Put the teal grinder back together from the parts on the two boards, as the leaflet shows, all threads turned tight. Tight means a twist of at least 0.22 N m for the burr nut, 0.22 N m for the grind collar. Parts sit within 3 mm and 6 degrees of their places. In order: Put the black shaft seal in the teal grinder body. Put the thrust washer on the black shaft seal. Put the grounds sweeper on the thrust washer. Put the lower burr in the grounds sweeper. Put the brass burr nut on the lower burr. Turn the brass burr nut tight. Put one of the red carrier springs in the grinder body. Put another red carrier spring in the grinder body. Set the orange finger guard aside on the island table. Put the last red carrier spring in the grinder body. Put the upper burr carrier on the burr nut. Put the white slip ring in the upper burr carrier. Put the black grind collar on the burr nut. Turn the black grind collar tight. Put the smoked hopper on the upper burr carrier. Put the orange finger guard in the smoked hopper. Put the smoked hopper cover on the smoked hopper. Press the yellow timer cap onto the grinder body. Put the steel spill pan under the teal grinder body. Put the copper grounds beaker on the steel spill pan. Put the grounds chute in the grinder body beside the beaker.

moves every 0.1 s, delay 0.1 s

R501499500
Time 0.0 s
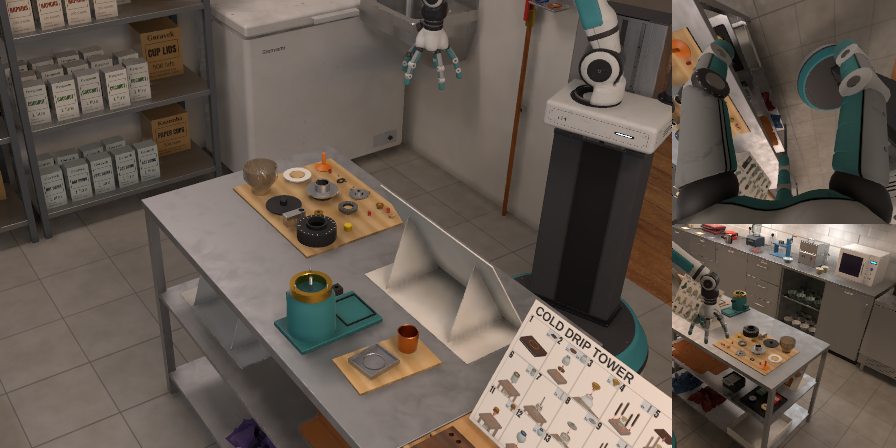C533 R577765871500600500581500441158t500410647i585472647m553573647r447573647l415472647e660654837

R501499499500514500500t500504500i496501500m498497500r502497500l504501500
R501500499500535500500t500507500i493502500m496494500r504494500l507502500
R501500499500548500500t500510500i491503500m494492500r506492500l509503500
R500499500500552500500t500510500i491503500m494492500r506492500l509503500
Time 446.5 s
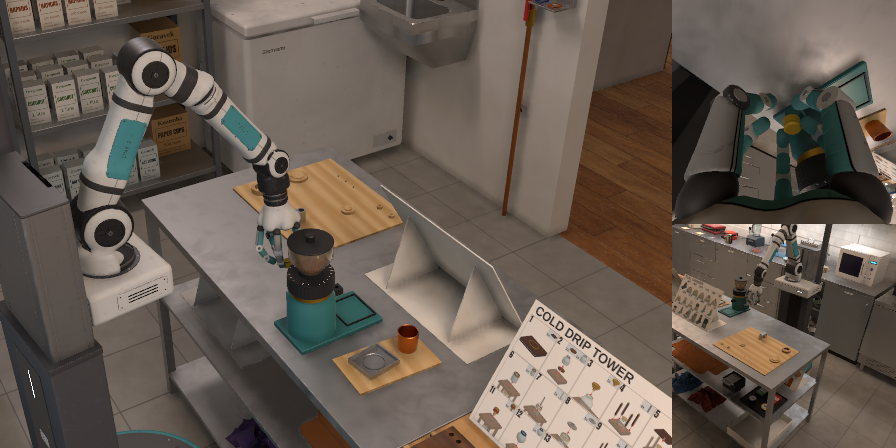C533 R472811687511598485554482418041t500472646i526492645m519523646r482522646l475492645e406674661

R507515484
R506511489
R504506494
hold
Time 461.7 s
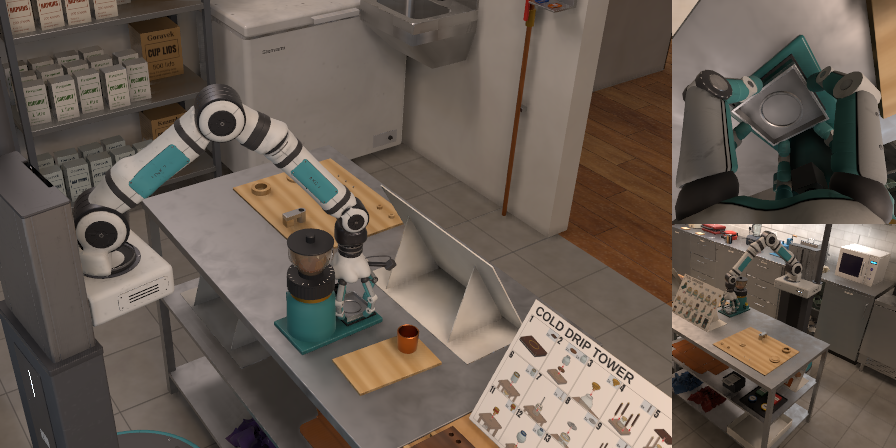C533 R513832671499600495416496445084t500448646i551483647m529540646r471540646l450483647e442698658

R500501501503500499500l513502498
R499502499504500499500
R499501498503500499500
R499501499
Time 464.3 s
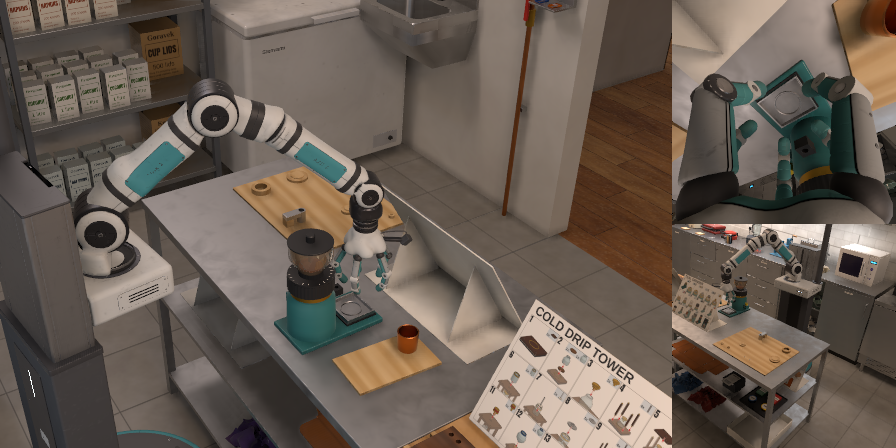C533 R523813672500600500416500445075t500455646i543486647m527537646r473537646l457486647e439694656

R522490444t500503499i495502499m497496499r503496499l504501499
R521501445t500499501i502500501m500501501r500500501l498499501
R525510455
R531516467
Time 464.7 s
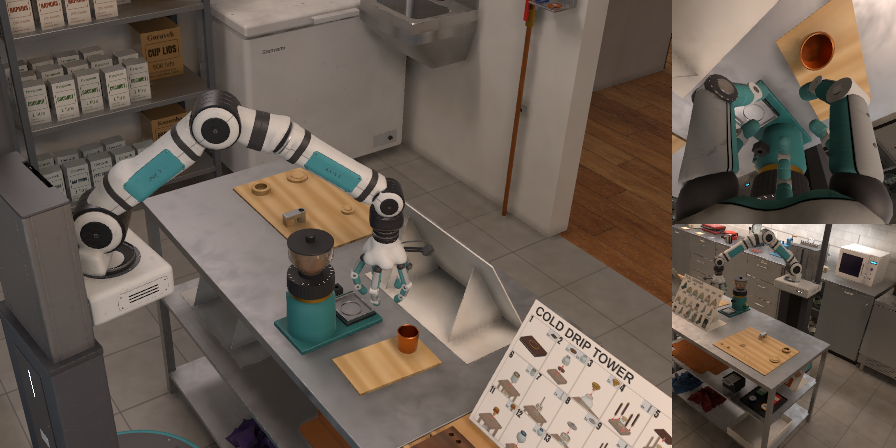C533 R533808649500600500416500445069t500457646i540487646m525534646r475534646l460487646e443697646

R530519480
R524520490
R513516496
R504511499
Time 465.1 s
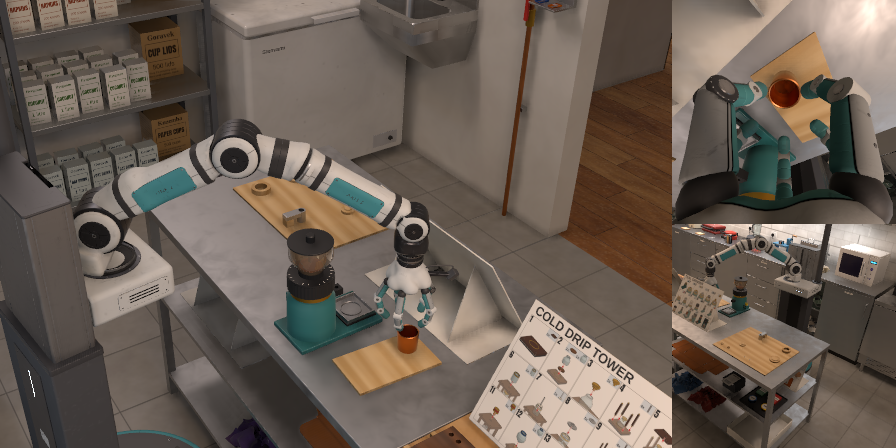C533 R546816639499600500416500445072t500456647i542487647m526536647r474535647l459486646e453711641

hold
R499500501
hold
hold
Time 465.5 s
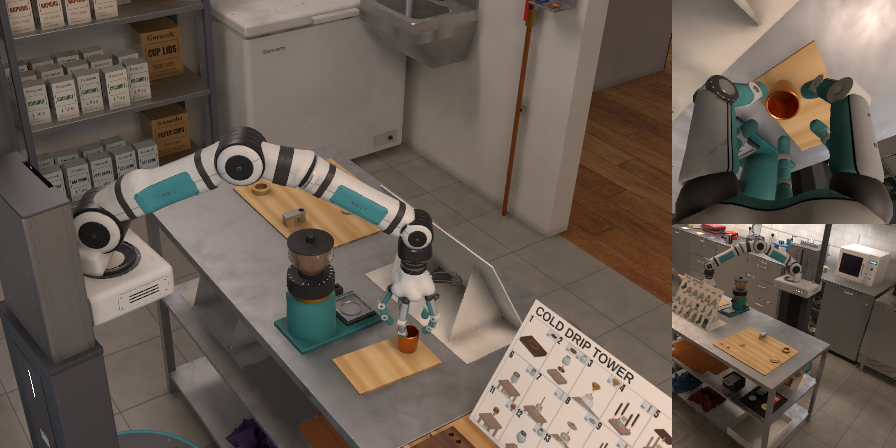C533 R547819639500600500416500445072t500456647i542487647m526536647r474535647l459486646e455714641

R498506500t500502500i498500500m499498500r501499500l501501500
R498513501t500504499i495501499m497496499r503495499l504502499
R498517501t500502500i498500500m499498500r501499500l501500500
R498517501
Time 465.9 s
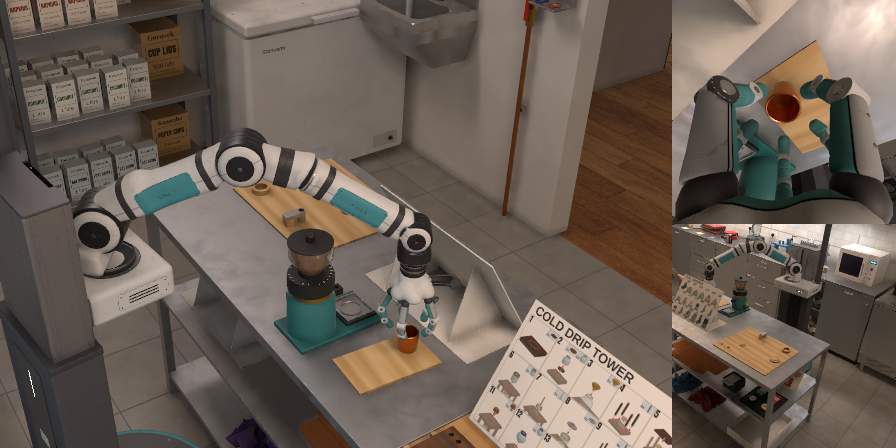C533 R547822639500600500416500445069t500458647i540487647m525534647r475534647l459487646e455715641

R499514500
R499509500
hold
hold
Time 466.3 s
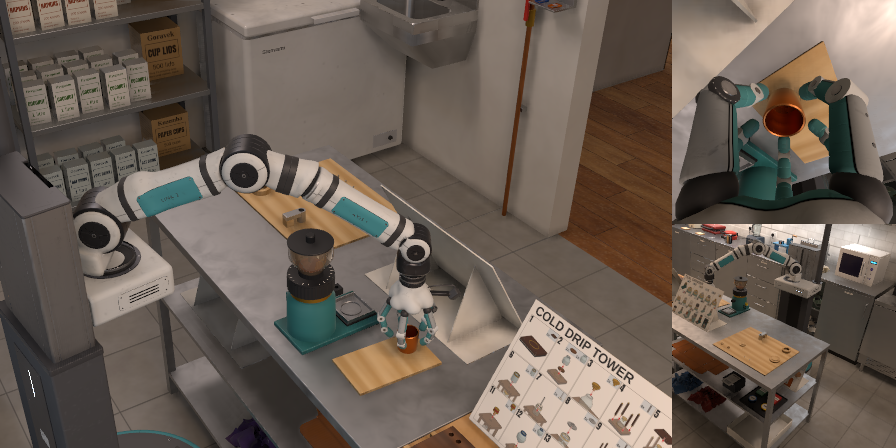C533 R547829639500600500416500445067t500458647i539487647m525534647r476534647l460487646e457718641

Rt500502500i498501500m499498500r501498500l501501500
R499499500t500506500i495502500m497495500r503495500l504502500
Rt500509500i492503500m495493500r505492500l508503500
Rt500510500i490503500m493491500r507491500l510503500
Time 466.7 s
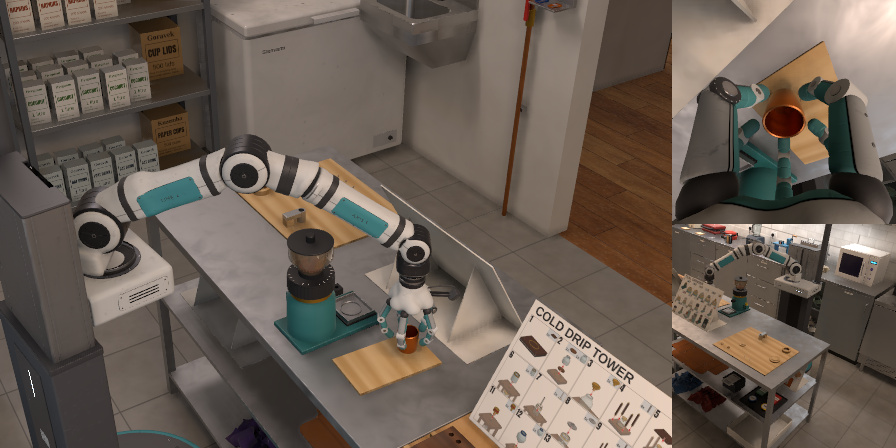C533 R547829639500600500416500445064t500460647i538488647m524532647r476532647l461487646e457718641

Rt500505500i495502500m496496500r504495500l510503500
Rt500505500i495502500m496495500r504496500l505501500
Rt500501499i499501499m499499499r502498499
Rt500504498i494502497m496494497r504494497l504501498
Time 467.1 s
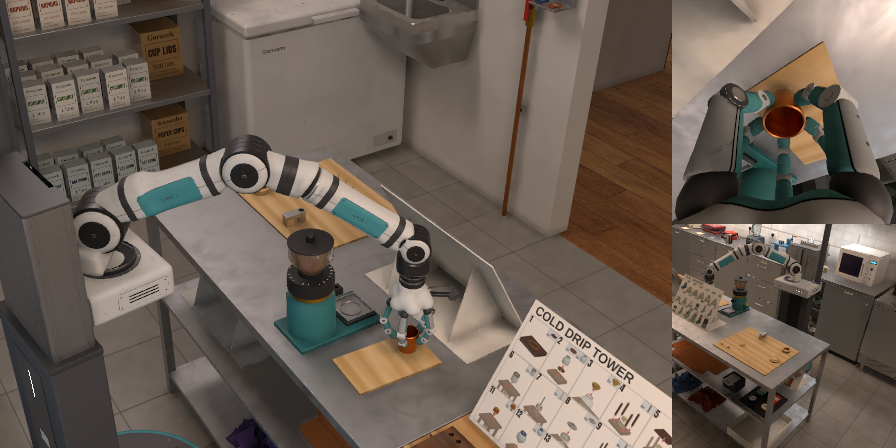C533 R547829639500600500416500445048t500469647i531490647m519526647r481526648l470490647e457719641

Rt500507497i489503495m493491495r507490495l509503496
Rt500510497i486504495m492489495r509488494l512504495
Ri487504495
hold
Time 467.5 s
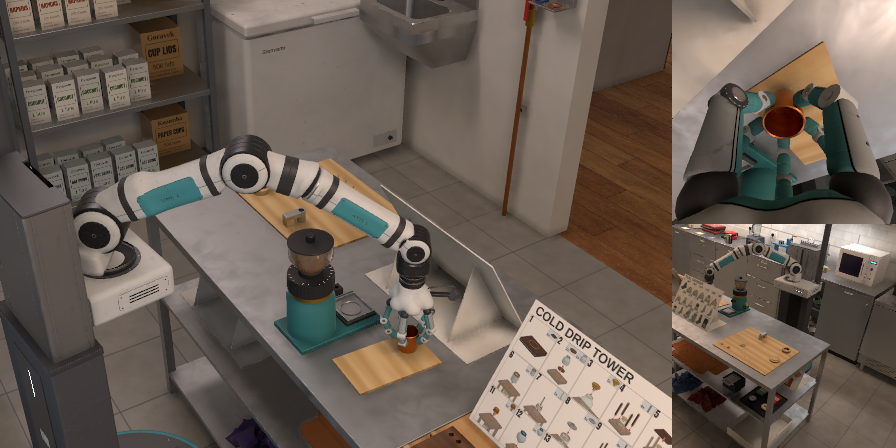C533 R547829639500600500416500445045t500470646i529490646m518525646r482525647l471490646e457719641

Rt500509496l511505495
hold
hold
Rt500504499i494502498m496494498r504494498l506502498
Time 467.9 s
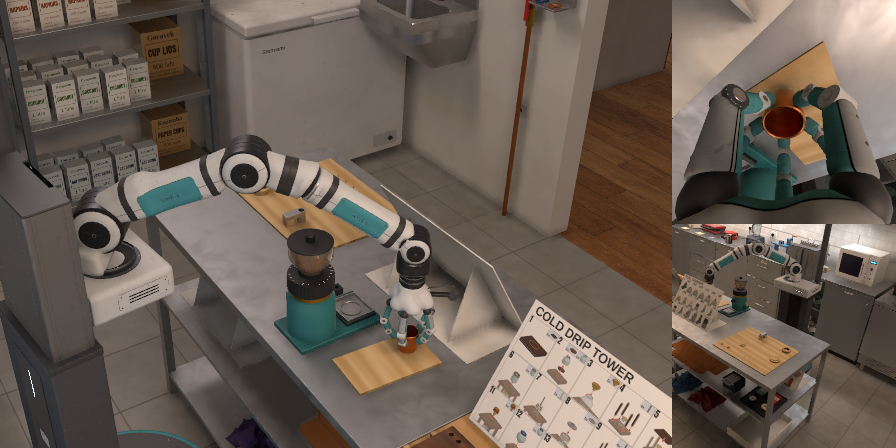C533 R547829639500600500416500445045t500470646i529490646m518525646r482525647l471490646e457719641

Rt500500501i499500500m499500500r500499500l500499500
Rt500499500i501500500m500501500r499500500l499500500
Rr500501500l499500500
Rt500499499i501500499m501500499r500501499
Rt500499500m501501500l499500500
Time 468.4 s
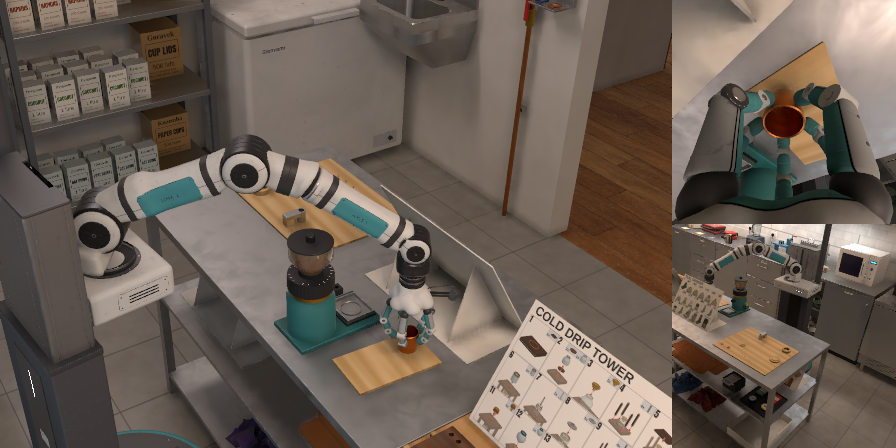C533 R547829639500600500416500445048t500468647i531490647m519526647r481526647l469490647e457719641

Rt500495500i505498500m503504500r497504500l495498500
Rt500492500i508497500m505506500r495506500l492498500
Rt500491500i508497501m505507500r495507500l492497500
Ri505499500l495499500
hold
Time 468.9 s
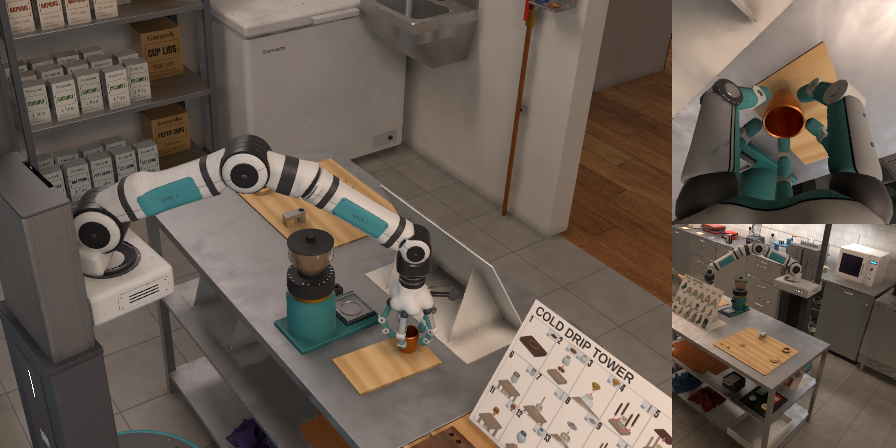C533 R547829639500600500416500445062t500461647i538487646m523531647r477531647l463488647e457719641

Ri501500500l499500500
R498496500
R498491500
R499484500
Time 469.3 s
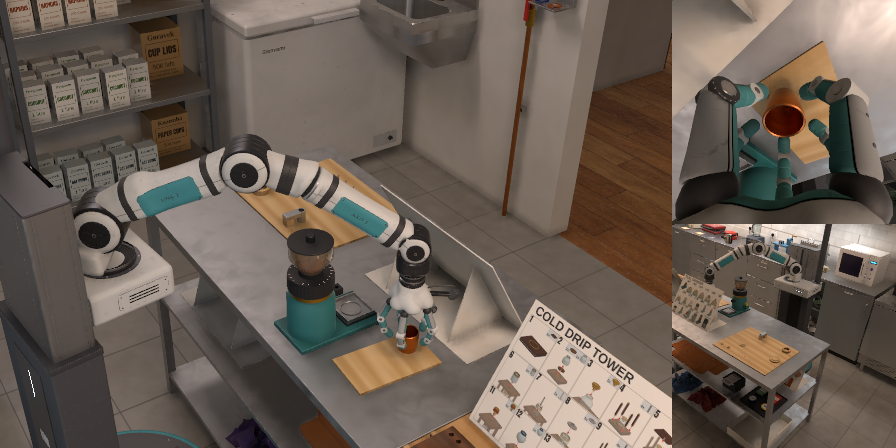C533 R547828639500600500416500445068t500458647i540487647m525534647r475534647l460487647e457718641

R499479500
R498479500
R498484500
R499491500
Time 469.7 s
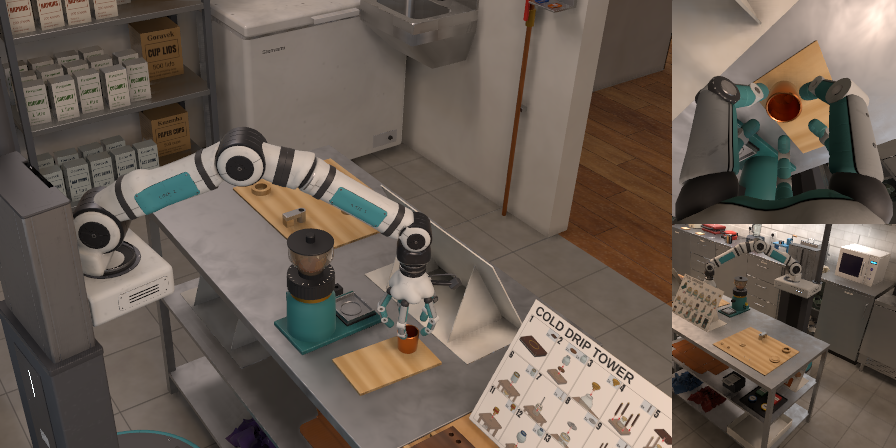C533 R547820639500600500416500445068t500458647i540487647m525534647r475534647l460487647e455714641

hold
hold
hold
hold
R498507500
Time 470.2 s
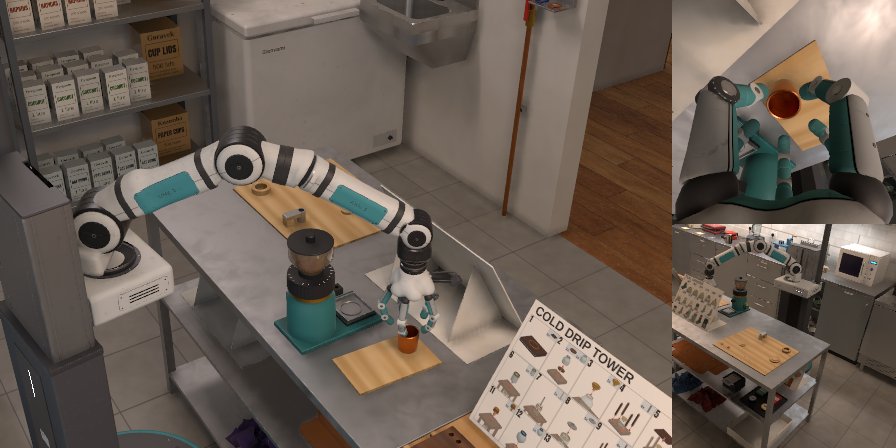C533 R547819639500600500416500445068t500458647i540487647m525534647r475534647l460487647e455714641

R498515500
R499518500
R499516500
R499512500
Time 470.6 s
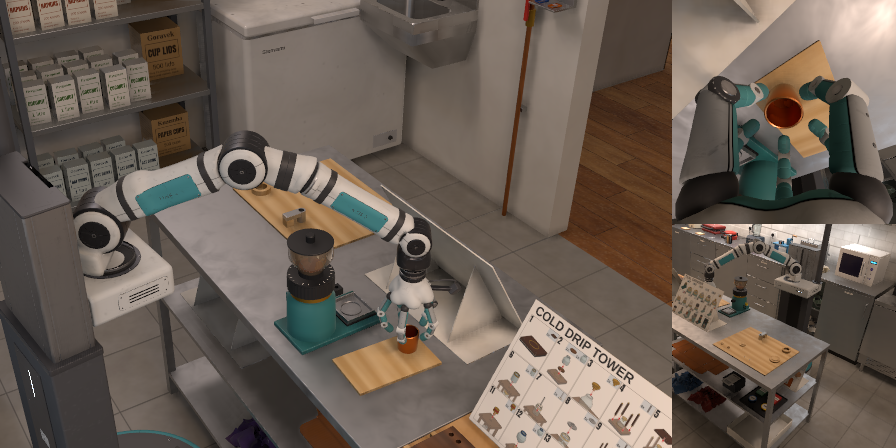C533 R547826639500600500416500445068t500458647i540487647m525534647r475534647l460487647e456716641

R499508501
hold
R499500500
Rt500502500i498500500m499498500r501498500l502500500
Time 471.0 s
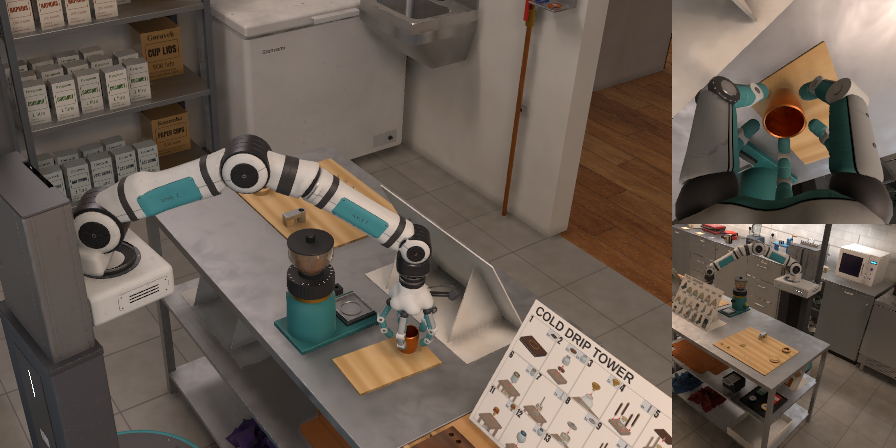C533 R547829639500600500416500445068t500458647i540487647m525534647r475534647l460487647e457719641

Rt500506500i495502500m497495500r503495500l505502500
Rt500509500i492503500m495493500r505493500l508503500
Rt500511500i490503500m493491500r506491500l510503500
Rt500502499i497501499m498497499r502498499l503501499
Rt500506498i492502497m495493497r505493497l508502497
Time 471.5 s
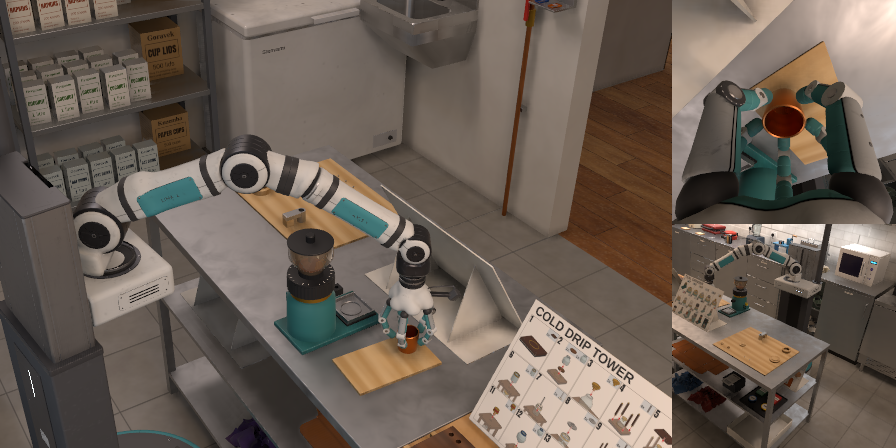C533 R547829639500600500416500445052t500467647i533489647m520528647r480528647l467490647e457719641

Rt500501500i498501500m499499500r502498500l502501500
Rt500499501i501500501m500501501r499501501l499500501
Rt500501499i497501499m498497499r502497499l503501499
Rt500505497i492503496m495492496r505493496l508503496
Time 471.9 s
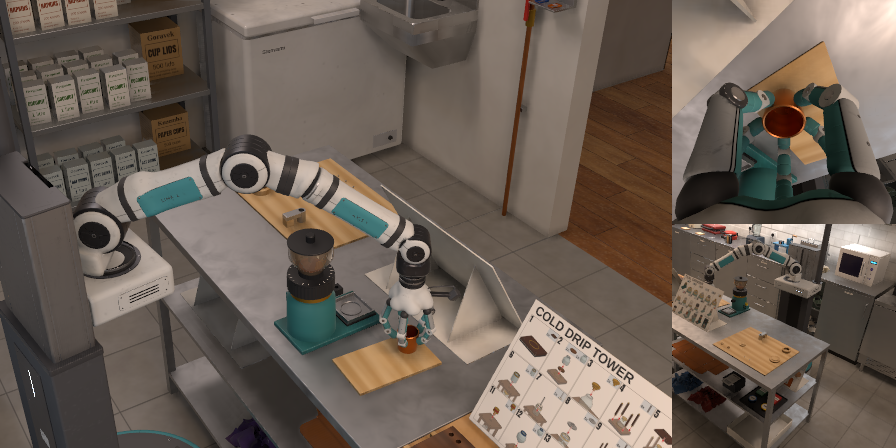C533 R547829639500600500416500445048t500468647i531490647m519526647r481526647l469490647e457718641

Rt500508497i489504495m493490495r507490495l512504495
hold
Rr506492496l510503496
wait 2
R499493500
R498487500
